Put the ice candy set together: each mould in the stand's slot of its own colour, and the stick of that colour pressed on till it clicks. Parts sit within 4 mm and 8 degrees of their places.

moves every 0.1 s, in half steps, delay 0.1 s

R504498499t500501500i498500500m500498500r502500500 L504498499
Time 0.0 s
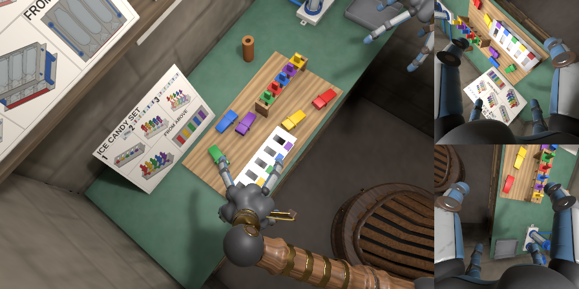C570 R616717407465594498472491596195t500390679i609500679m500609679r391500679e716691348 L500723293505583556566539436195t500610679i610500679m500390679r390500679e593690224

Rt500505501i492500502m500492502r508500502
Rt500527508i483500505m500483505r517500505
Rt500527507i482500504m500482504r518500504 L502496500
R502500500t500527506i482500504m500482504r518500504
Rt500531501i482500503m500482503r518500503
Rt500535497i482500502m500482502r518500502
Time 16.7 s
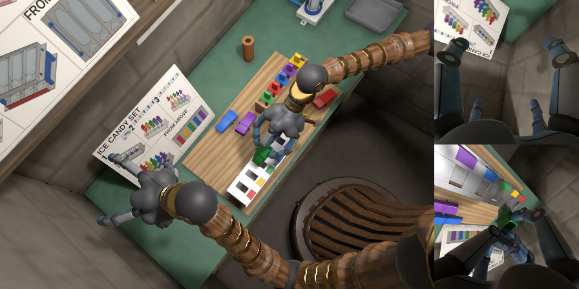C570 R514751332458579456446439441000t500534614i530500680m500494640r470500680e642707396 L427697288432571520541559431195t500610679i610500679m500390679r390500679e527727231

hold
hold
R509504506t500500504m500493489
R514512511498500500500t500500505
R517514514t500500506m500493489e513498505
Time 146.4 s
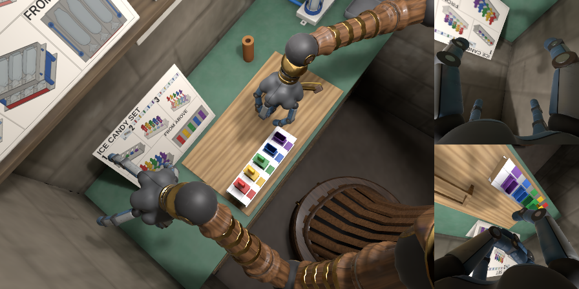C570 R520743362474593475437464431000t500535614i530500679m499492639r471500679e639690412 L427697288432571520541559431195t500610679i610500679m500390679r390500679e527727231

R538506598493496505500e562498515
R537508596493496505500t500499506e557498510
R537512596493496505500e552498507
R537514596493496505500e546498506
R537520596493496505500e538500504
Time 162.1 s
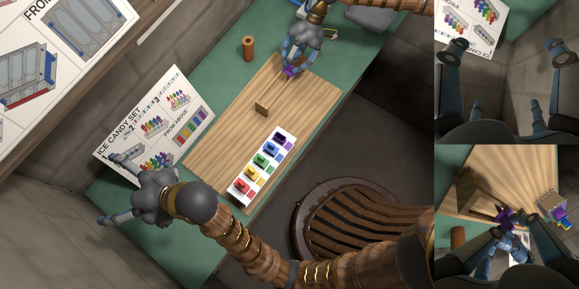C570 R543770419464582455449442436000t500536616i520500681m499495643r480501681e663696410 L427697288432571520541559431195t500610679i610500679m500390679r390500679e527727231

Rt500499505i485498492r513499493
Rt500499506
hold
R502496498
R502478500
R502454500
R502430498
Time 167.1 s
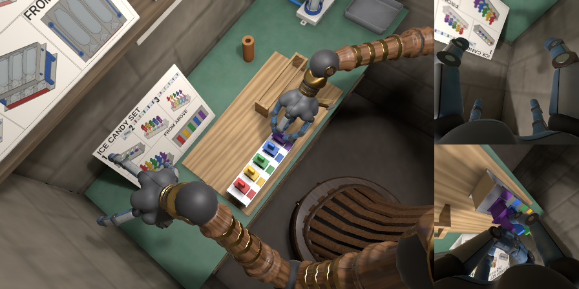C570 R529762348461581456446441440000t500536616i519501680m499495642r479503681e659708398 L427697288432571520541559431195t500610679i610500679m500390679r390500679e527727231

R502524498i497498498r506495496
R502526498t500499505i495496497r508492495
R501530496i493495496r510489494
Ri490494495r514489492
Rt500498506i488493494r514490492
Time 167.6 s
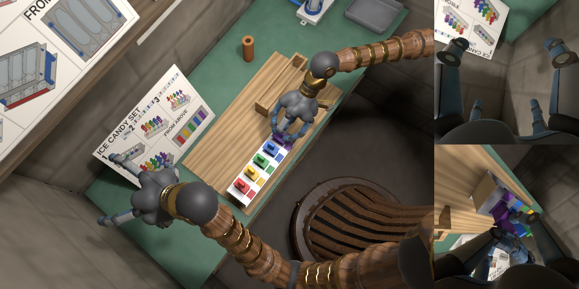C570 R529764348460580455447440440000t500536615i520500679m499496639r479499680e659709397 L428697287432571520541559431195t500610679i610500679m500390679r390500679e527727231

R502520498i487494494r514491493
R502510498
R503502497
R504498499i497501499r505503499
R504496499i495503498r508507497
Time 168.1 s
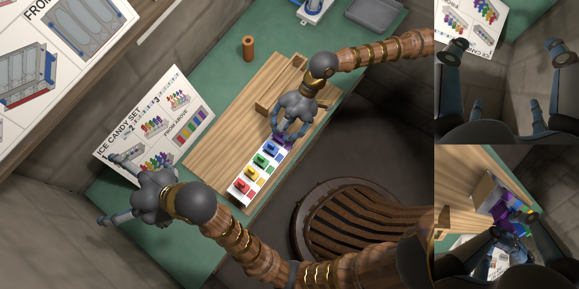C570 R529764348461581456447441439000t500535616i520498680m499495641r479497680e659709397 L427698288432571520541559431195t500610679i610500679m500390679r390500679e527727231

Rt500499505i492505497r512509496
Rt500499504i489504495r513508494
Ri486503493r515505492
Rt500499505i494502496m500499500r505504496
Rt500499506i502502499m500500501r499504499
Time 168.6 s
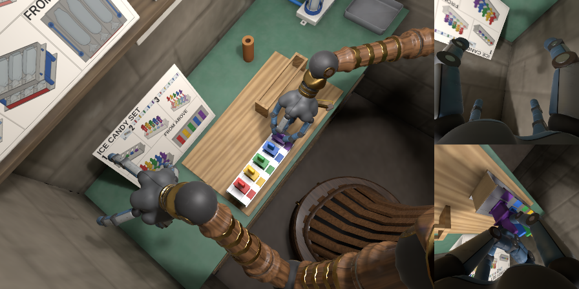C570 R529764348462581456446442439000t500535616i521502681m499495642r480503681e659709397 L427697288432571520541559431195t500610679i610500679m500390679r390500679e527727231

Ri507502500m500500499r493504500
Ri507501500m500500499r493501500
Ri507499501r492497501
Ri503498500m500499499r497495500
Rt500499504i501497499r499496499
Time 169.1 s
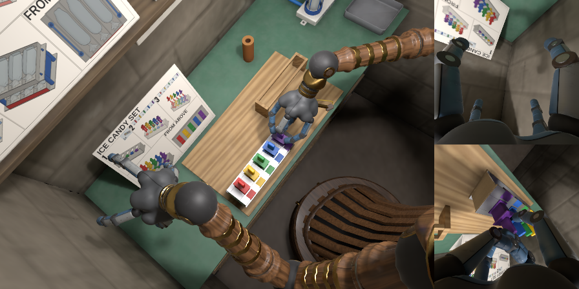C570 R529763348462581456446442439000t500535617i529503681m499497644r471504681e659709397 L427697288432571520541559431195t500610679i610500679m500390679r390500679e527727231

Rr500497499
Ri501498499r499498499
Rt500499505
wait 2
Rr499500500
Rt500494516i494500500m500503509r506500500
R505486503t500459552i499500500m502537539r501500500
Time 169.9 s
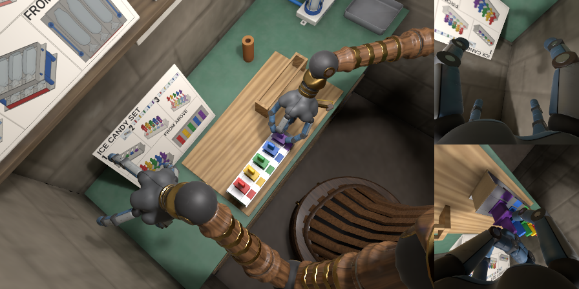C570 R529763348462581456446442439000t500536616i529500679m499496643r471500679e659709397 L427697288432571520541559431195t500610679i610500679m500390679r390500679e527727231

R510466508t500436560i505500500m502548538r495500500
R514442511t500437548i513500499m502539520r487500499
R518426512t500454517i517500500m500522503r483500500
R523416507t500471504i519500500m500515498r481500500e508470530
R533410501t500476501i519500500m499514498r481500500e512470531
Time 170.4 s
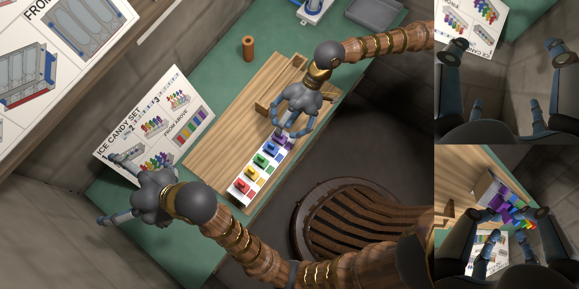C570 R531752350461581456446442439056t500467678i538500679m501543681r463500679e661706401 L427698288432571520541559431195t500610679i610500679m500390679r390500679e527727231

R545412491t500483499i516500500m500513499r483500500e522476523
R557422484t500490499r489500500e531482517
R563432481
R565444483t500498500
R554458487i501500500
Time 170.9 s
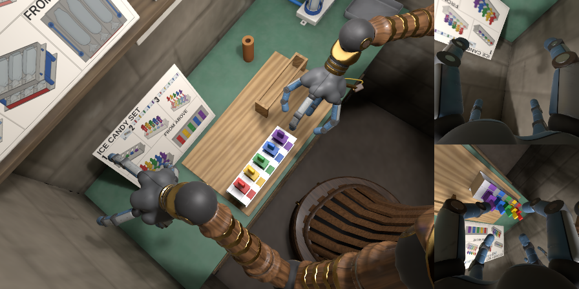C570 R545728348461581457446442439098t500441678i559500679m500559679r441500679e670699407 L427697288432571520541559431195t500610679i610500679m500390679r390500679e527727231

R541470490
R526484493
R511494496
hold
hold
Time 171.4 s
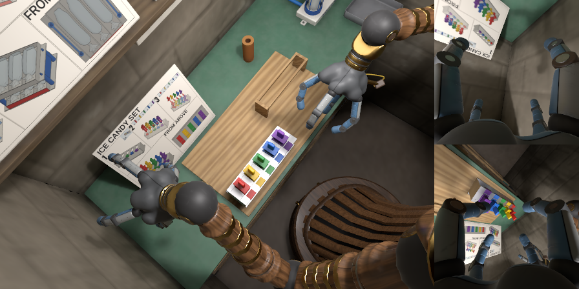C570 R553723346461581456446442439099t500440679i559500679m500559679r440500679e674698407 L427697288432571520541559431195t500610679i610500679m500390679r390500679e527727231

hold
hold
hold
hold
hold
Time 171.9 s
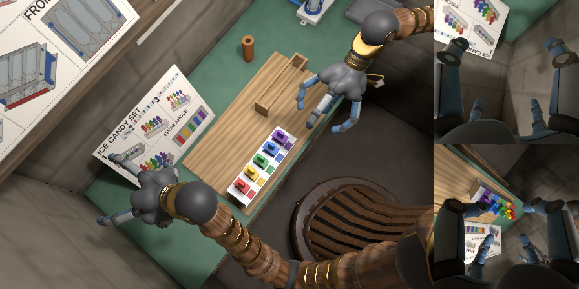C570 R553723346462581456446442439099t500440679i559500679m500559679r440500679e674698407 L427697288432571520541559431195t500610679i610500679m500390679r390500679e527727231

hold
hold
hold
hold
hold
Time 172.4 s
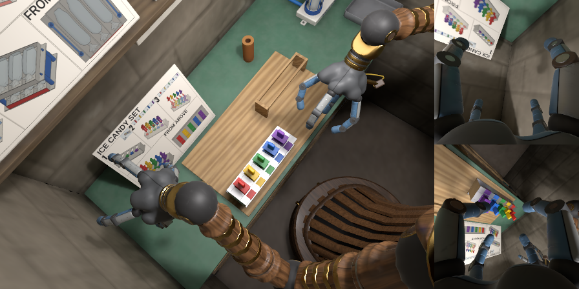C570 R553723346462581456446442439099t500440679i559500679m500559679r440500679e674698407 L427697288432571520541559431195t500610679i610500679m500390679r390500679e527727231

done
